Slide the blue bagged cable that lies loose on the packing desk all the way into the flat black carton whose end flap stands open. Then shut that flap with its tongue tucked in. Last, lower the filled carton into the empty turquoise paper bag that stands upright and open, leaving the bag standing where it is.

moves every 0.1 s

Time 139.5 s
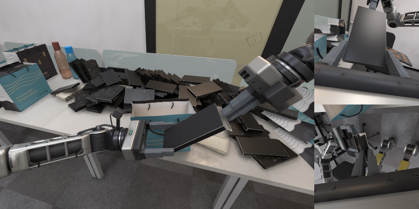C535 R540561320442582505581558492007e607553266 L511582322599486491491499400086e398573290

R498500500499500494500
R498499500500500498500
R497499500
R496499500
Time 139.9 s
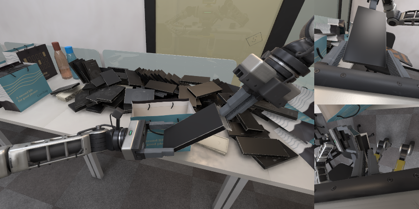C535 R539560320447585505584553492007e606551268 L511582322599486491491499400086e398573290

R496499500
R496500500
hold
R497501500
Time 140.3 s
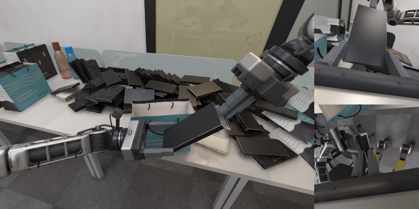C535 R538560320447585505585553492007e605551269 L511583322599486491491499400086e398573290

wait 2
R498502500
hold
R497502500
hold
